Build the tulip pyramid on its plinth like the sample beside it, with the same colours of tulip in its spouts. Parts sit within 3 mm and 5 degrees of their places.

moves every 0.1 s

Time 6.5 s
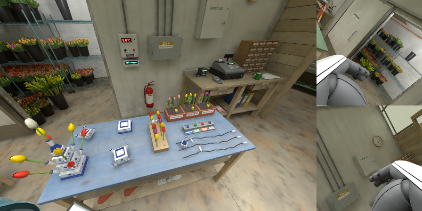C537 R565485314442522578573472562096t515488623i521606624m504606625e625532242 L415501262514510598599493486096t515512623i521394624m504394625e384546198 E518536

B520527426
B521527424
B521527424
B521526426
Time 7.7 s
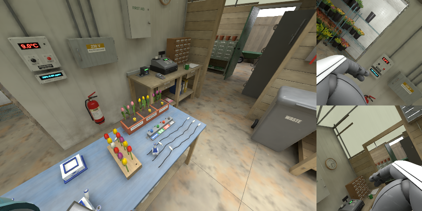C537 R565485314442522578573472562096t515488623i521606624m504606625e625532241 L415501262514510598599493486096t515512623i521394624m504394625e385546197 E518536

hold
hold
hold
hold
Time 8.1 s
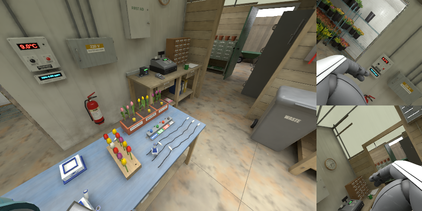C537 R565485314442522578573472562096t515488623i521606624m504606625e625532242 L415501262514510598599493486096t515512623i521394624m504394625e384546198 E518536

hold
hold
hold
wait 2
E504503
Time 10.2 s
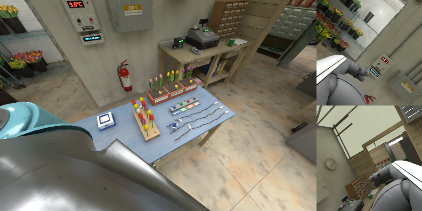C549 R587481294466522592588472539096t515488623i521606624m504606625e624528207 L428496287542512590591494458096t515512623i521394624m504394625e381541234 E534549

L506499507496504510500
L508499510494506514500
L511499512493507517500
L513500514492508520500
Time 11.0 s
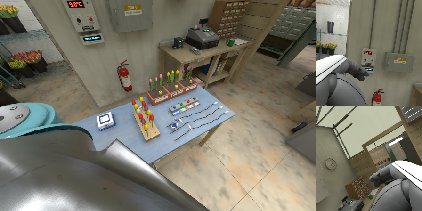C549 R587481294466522592588472539096t515488623i521606624m504606625e624528207 L439499299542560568566531432096t515512623i521394624m504394625e377523248 E534549

L517509524488518530500e500476537
L517512525487520531500e501479540
L517516526487523532500e504482543
L517519528487525532500e506485546
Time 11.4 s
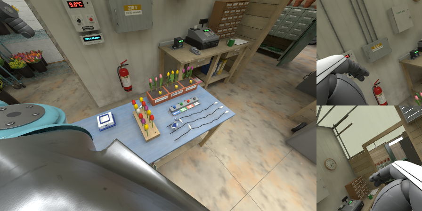C549 R587481294466522592588472539096t515488623i521606624m504606625e624528207 L446506309524587542524537410096t515512623i521394624m504394625e378514265 E534549

L516523528486527531500e509489548
L515527528485529530500e511495549
L514531529485531529500e511502548
L512535529485533527500e512508546
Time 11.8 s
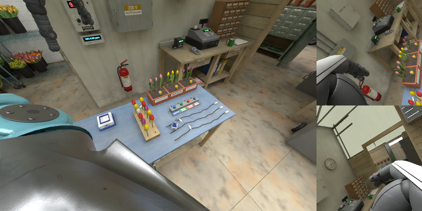C549 R587481294466522592588472539096t515488623i521606624m504606625e624528207 L450516319499598519477518404096t515512623i521394624m504394625e382511286 E534549

L510539527485534525500e512515545
L507544526485535522500e514522543
L505548524484536519500e512529538
L503552521484536516500e510533531
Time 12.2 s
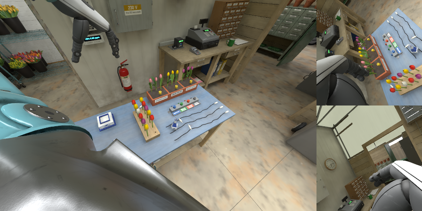C549 R587480294466522592588472539096t515488623i521606624m504606625e623527207 L452538331469595502428478434096t515512623i521394624m504394625e387520304 E534549

L501556517484536513500e510535525
L499559513484535510500e507539519
L496560509484534507500
Re500501500 L494561504484533505500e503542505
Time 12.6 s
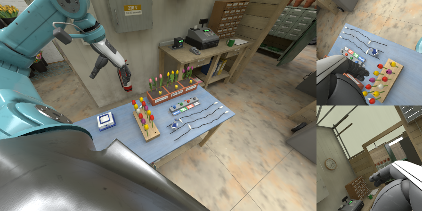C549 R587481294466522592588472539096t515488623i521606624m504606625e624528207 L451563336456590499411457485096t515512623i521394624m504394625e391538313 E534549

L491562498484531502500e500536497
L488562492484529500500e497535491
L486561487485526498500e497537487
L485557484486524496500e495534482
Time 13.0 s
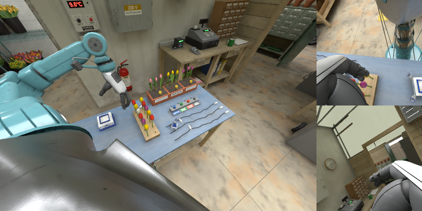C549 R587481294466522592588472539096t515488623i521606624m504606625e624528208 L446589332456590496414460531096t515512623i521394624m504394625e390553310 E534549

L483553480486522495500e494530479
L482549476487519494500e494525477
L482544474488517493500e493521475
L483539473489515493500e493517475
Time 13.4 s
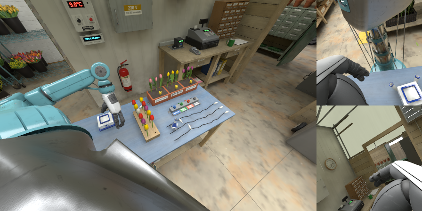C549 R587481294466522592588472539096t515488623i521606624m504606625e624528208 L439608323462592490422474557096t515512623i521394624m504394625e387565300 E534549

L483534473490513494500e493513476
L484529473491510494500e494510477
L485525475492508494500e494507479
L487520478493507495500
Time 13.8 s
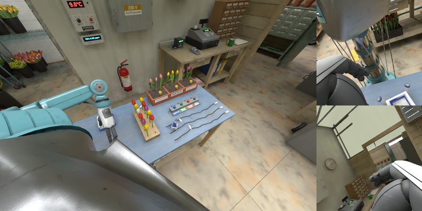C549 R587480294466522592588472539096t515488623i521606624m504606625e624528208 L432622310470594482432492573096t515512623i521394624m504394625e385569290 E534549

L489516481494506496500
L491512484496505496500
L493508488497503497500
L496505492
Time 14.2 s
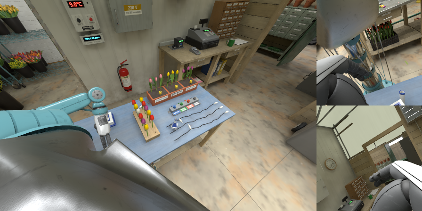C549 R587480294466522592588472539096t515488623i521606624m504606625e624528208 L429627304474594479436500577096t515512623i521394624m504394625e384571284 E534549

L498503496499501500500
hold
L500500501500500500500
hold
hold
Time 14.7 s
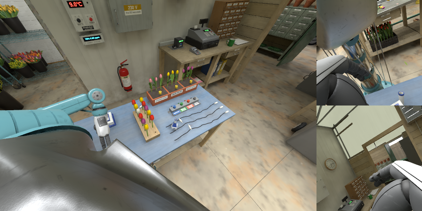C549 R587480294466522592588472539096t515488623i521606624m504606625e623528208 L428627303473594478437500577096t515512623i521394624m504394625e383571283 E534549

L500499500501498500500e497494499
L500499499502494500500e496494494
L499501498504490500500
L499505498506486499500
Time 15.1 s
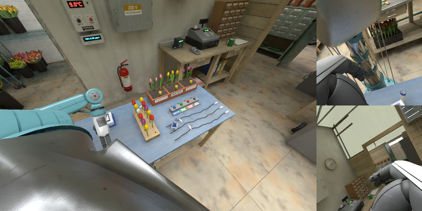C549 R587481294466522592588472539096t515488623i521606624m504606625e623528207 L428627303475594479432498573096t515512623i521394624m504394625e382570280 E534549

L499508498506483499500
L499509497506482499500
L498509497507483499500
L498508498507483499500
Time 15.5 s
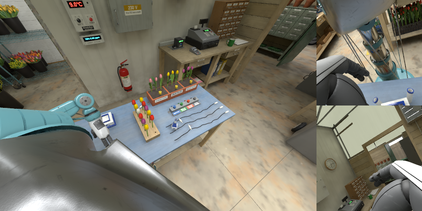C549 R587481294466522592588472539096t515488623i521606624m504606625e624528207 L428631302481597482416494554096t515512623i521394624m504394625e382574266 E534549

L498508498506483500500
L498509498506483500500
L499509498507483500500e514515464
L499508497507483499500e521521461
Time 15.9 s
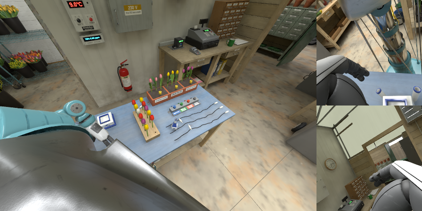C549 R587481294466522592588472539096t515488623i521606624m504606625e624528207 L427635301486598488404489527096t515512623i521394624m504394625e386578253 E534549

L500508497507483499500t500498501i500501501m500501500e522518464
L499509497506483499500t500491503i500506502m500503501e518510468
L499509497506483500500t500497501i500502501m500502500e517506470
L499509498507483500500t500499500m500502500
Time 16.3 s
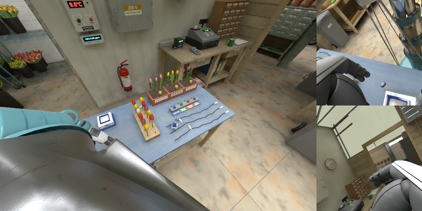C549 R587481294466522592588472539096t515488623i521606624m504606625e624528208 L427639300489599494401489501095t515507625i521398625m504396626e394583238 E534549

L499509498507483499500t500503499
L499508497507483499500
L499508497506483499500
L499509497506483499500
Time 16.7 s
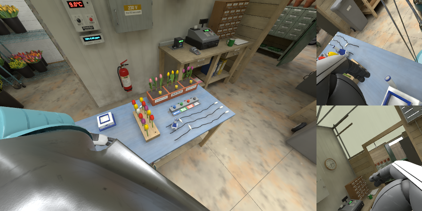C549 R587481294466522592588472539096t515488623i521606624m504606625e624528208 L427642300491600501403491478096t515509624i521398625m504397625e403584226 E534549

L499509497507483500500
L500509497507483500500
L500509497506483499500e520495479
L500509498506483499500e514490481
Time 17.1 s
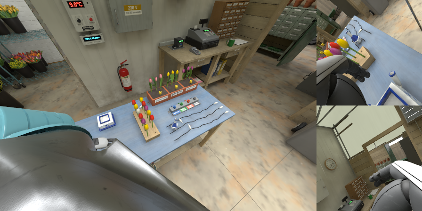C549 R587481294466522592588472539096t515488623i521606624m504606625e623528208 L426646299490599509413496450096t515509624i521398625m504397625e414584216 E534549

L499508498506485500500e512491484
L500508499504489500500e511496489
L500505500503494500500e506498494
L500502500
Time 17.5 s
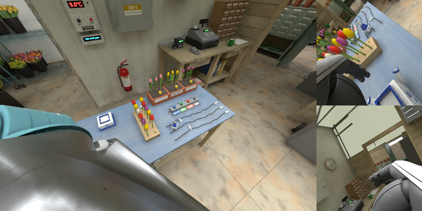C549 R587480294466522592588472539096t515488623i521606624m504606625e623528208 L426649298489598513423500436096t515509624i521398625m504397625e418582211 E534549

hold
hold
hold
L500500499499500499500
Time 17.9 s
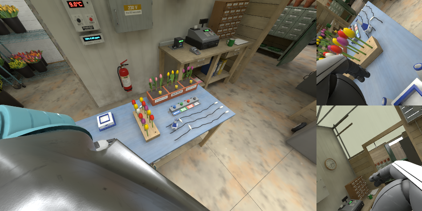C549 R587480294466522592588472539096t515488623i521606624m504606625e623528208 L426649298489598514423500436096t515509624i521398625m504397625e418581211 E534549

L498498495497500498500e489491500
L496496488495501496500e478480500
L494496480492501494500e473474500
L493499476490502492500
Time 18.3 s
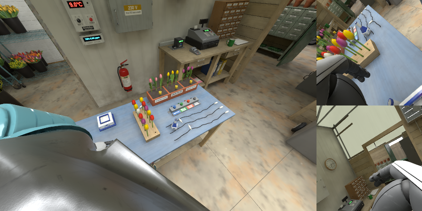C549 R587481294466522592588472539096t515488623i521606624m504606625e624528208 L425648293494600506423500437096t515509624i521398625m504397625e411575211 E534549

L495502481492502493500
L497504488494501495500
hold
L499501498
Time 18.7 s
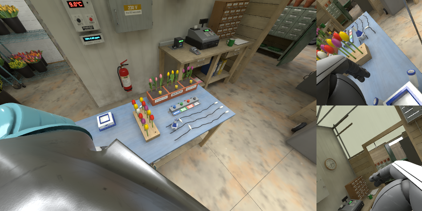C549 R587480294466522592588472539096t515488623i521606624m504606625e623528208 L424649287502600497421500438096t515509624i521398625m504397625e407571212 E534549

hold
L500500500
Le504503499
Le515513497
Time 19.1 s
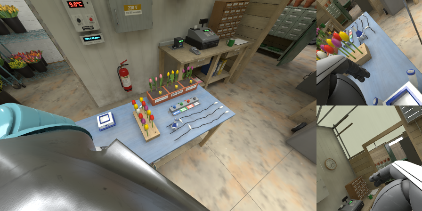C549 R587480294466522592588472539096t515488623i521606624m504606625e624528208 L424649287502600497421500438096t515509624i521398625m504397625e407572211 E534549

Le527523496
Le533527498
Le534527501
L500501500e534527504
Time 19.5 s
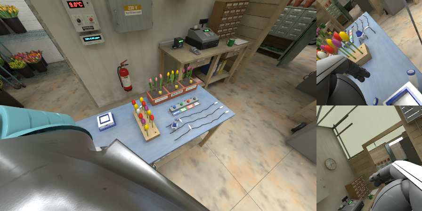C549 R587481294466522592588472539096t515488623i521606624m504606625e624528208 L423649287502600498421500438096t515509624i521398625m504397625e420582210 E534549

Le528523506
hold
hold
hold
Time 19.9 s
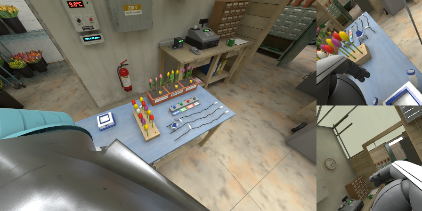C549 R587480294466522592588472539096t515488623i521606624m504606625e623528208 L423649287502600497421500438096t515509624i521398625m504397625e427588212 E534549

L500499500
R500495500e500495500 L500495500e488486497
R500486499e499488501 L500487500e474468495
R499479499e499482502 L500480500e468458496
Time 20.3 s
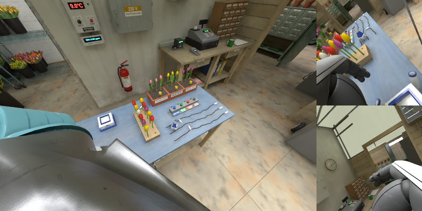C549 R588480294466522592588472539096t515488623i521606624m504606625e623529208 L424649287502600497421500438096t515509624i521398625m504397625e422585211 E534549

R499478500e498481503 L500478500e470457498
R500481501e499482502 L500480500e472459500
R501487501e499487500 L500486500e475465502
Le480477503
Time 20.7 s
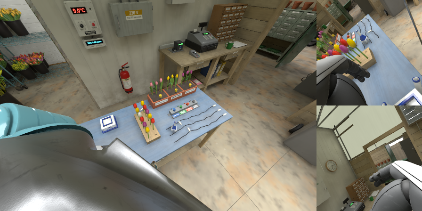C549 R588480295466522592588472539096t515488623i521606624m504606625e624529210 L424649288502600497421500438096t515509624i521398625m504397625e411575212 E534549

hold
hold
hold
hold
L502501502500505500500
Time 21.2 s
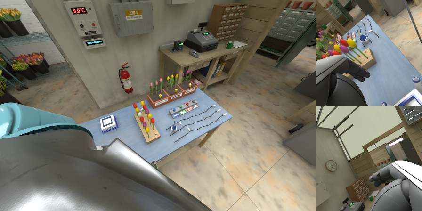C549 R588481295466522592588472539096t515488623i521606624m504606625e624529210 L424649288502600497421500438096t515509624i521398625m504397625e408573212 E534549

L504502504500511500500
R500500501 L506503507500515500500
L507504508500518500500
L508505508500519500500
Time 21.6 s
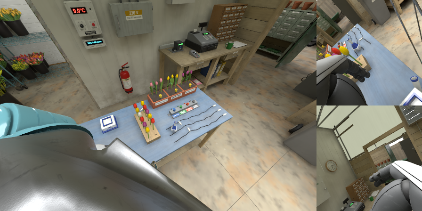C549 R588481295466522592588472539096t515488623i521606624m504606625e624529210 L427651291501600497410500456096t515509624i521398625m504397625e402575219 E534549

L508505508500519500500
L508504509500519500500e493515524
L508504508500519500500e503522521
L507504508500519500500e504522521
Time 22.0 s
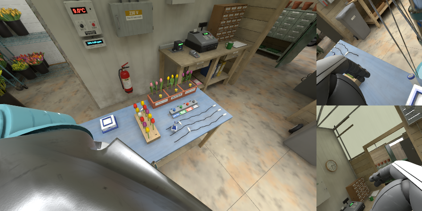C549 R588481295466522592588472539096t515488623i521606624m504606625e624529210 L430653294500600497402500483096t515509624i521398625m504397625e399581229 E534549

L507505507500519500500e498515524
L505505505500519500500
L502505501500519500500
L499504495501519499500
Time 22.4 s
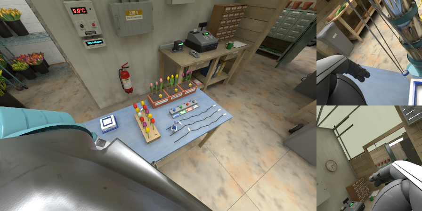C549 R588481295466522592588472539096t515488623i521606624m504606625e624529210 L432655296500600497401500511096t515509624i521398625m504397625e396585238 E534549

L496504490501519499500
L494504486502519499500
L492504484502519499500
L491505484502518498500
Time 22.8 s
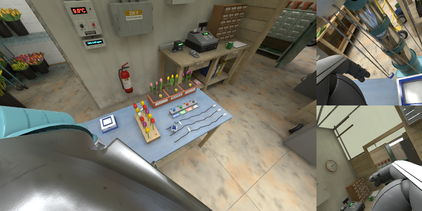C549 R588481295466522592588472539096t515488623i521606624m504606625e624529210 L430657291501600500408501539096t515509624i521398625m504397625e393582241 E534549

L491505483502518498500
L491504483502519499500
L491504484502519499500
L492504484502519499500
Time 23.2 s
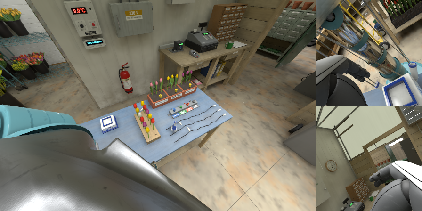C549 R588481295466522592588472539096t515488623i521606624m504606625e624529210 L427658285503600502420501560096t515509624i521398625m504397625e390579242 E534549

L491504484502518499500
L493503487501514499500e497495500
L495503491501510500500e499498500
L498502495500506500500e499499500
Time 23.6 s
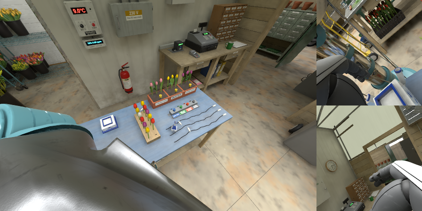C549 R588481295466522592588472539096t515488623i521606624m504606625e624529210 L423660279505600504436500577096t515509624i521398625m504397625e388576242 E534549

hold
hold
hold
L500509501
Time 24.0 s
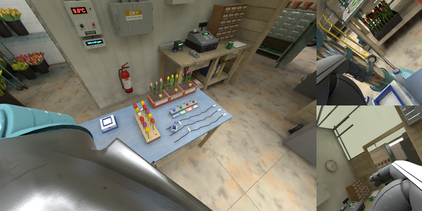C549 R588481295466522592588472539096t515488623i521606624m504606625e624529210 L423660278505600503439501579096t515509624i521398625m504397625e388576242 E534549

L500518501501499500500
L500522501
L500523501
L500523500
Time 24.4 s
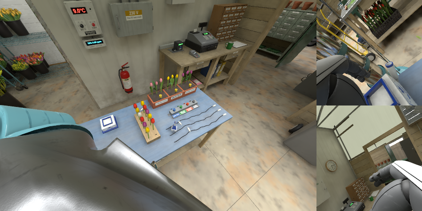C549 R588481295466522592588472539096t515488623i521606624m504606625e624529210 L423670278506600504439500579096t515509624i521398625m504397625e390581244 E534549

L500521500
L501518501
L501515500
L501509500
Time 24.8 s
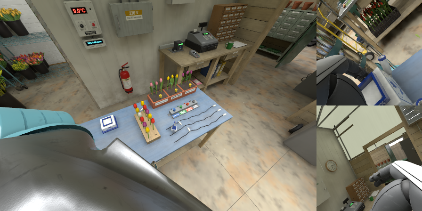C549 R588481295466522592588472539096t515488623i521606624m504606625e624529210 L423678278506600504439500579096t515509624i521398625m504397625e393585246 E534549

hold
L500500500
Lt500495501i500501500m500502500
Lt500493501i500503500m500505500
Li500502500
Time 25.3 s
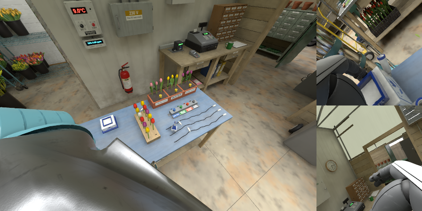C549 R588481295466522592588472539096t515488623i521606624m504606625e624529210 L423678278505600504439500579091t515506625i521401626m504398625e393586247 E534549

Lt500496500i500495499m500505500
Lt500497500m500505500
Lt500501500m500505500
Lm500505500
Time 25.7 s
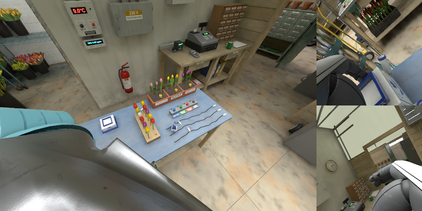C549 R588481295466522592588472539096t515488623i521606624m504606625e624529210 L423678279505600504439500579085t515502625i521399626m504405625e393586246 E534549

Lm500505500
Lt500501500m500505500
Lt500501500m500505500
Lt500496501i500501501m500501500
Lt500484501i500509502m500505499
Lt501472501i499516503m500508499
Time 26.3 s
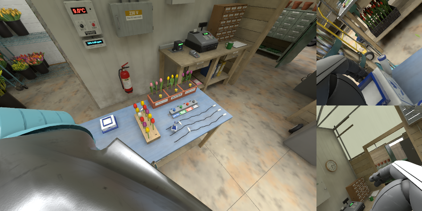C549 R588481295466522592588472539096t515488623i521606624m504606625e624529210 L423678278505600504439500579084t515503625i521399626m504409625e393586247 E534549

Lt501471500i499517503m500510499
L500499499t500473499i500514502m500515499
L500492500t500474499
L500484500
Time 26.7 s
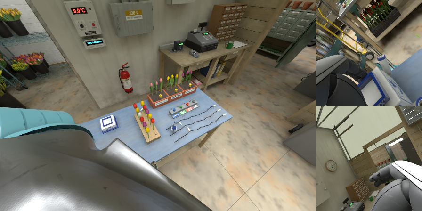C549 R588481295466522592588472539096t515488623i521606624m504606625e624529210 L423677278505600504439500579076t516498626i521406628m504409625e393585246 E534549

L500478500i500512501
L500474500e494488493
L500477500
L500484500
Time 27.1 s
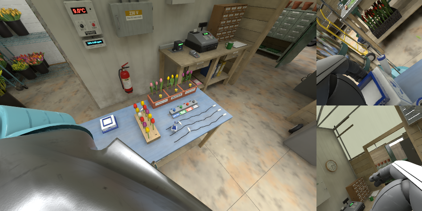C549 R588481295466522592588472539096t515488623i521606624m504606625e624529210 L423668279505600505439500579075t516498625i521408628m504409625e390580244 E534549

L500491500
hold
hold
hold
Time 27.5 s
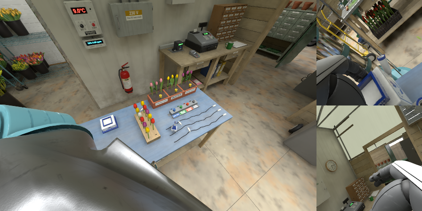C549 R588481295466522592588472539096t515488623i521606624m504606625e624529210 L423665278505600504439500579075t516498625i521408627m504409625e389579243 E534549

L502493508500497500500
L504486519500493500500
L506481531500488500500
L507479539500484500500
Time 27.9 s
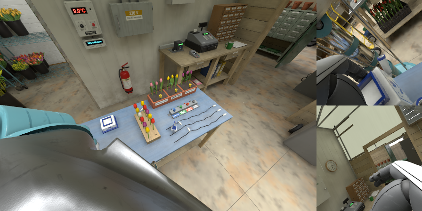C549 R588481295466522592588472539096t515488623i521606624m504606625e624529210 L425660288505600505429500570075t516498625i521408627m504409626e389580246 E534549

L508478544500483500500t499473498i499510501
L509477545500482500500
L509477545500482500500
L508479544500482500500
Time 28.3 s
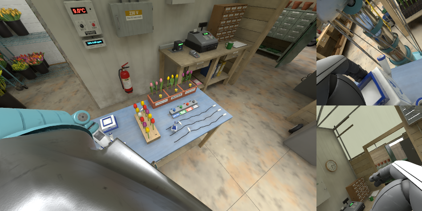C549 R588481295466522592588472539096t515488623i521606624m504606625e624529210 L429650307503600506413500549075t515498625i520408627m504409626e389583254 E534549

L504481544500482500500
L501484543500482500500
L496488541500483500500
L492491540501483500500
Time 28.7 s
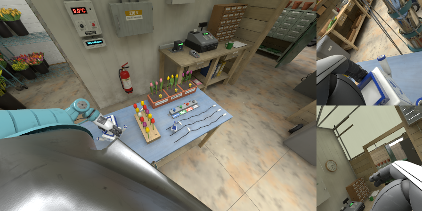C549 R588481295466522592588472539096t515488623i521606624m504606625e624529210 L428644325502600506403500525075t515498625i520408627m504409626e390586264 E534549

L487495539501482500500
L482499538501482500500
L477504537500482500500
L473507535500483500500
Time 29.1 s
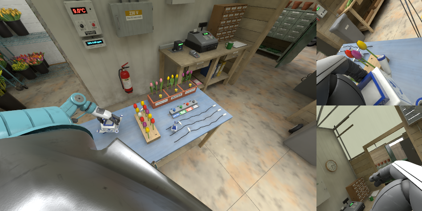C549 R588481295466522592588472539096t515488623i521606624m504606625e624529210 L421645340501600506400501501075t515498625i520408627m504409626e392587272 E534549

L469509534501483501500
L467512533501482501500
L465513534500482501500
L465513533500483500500
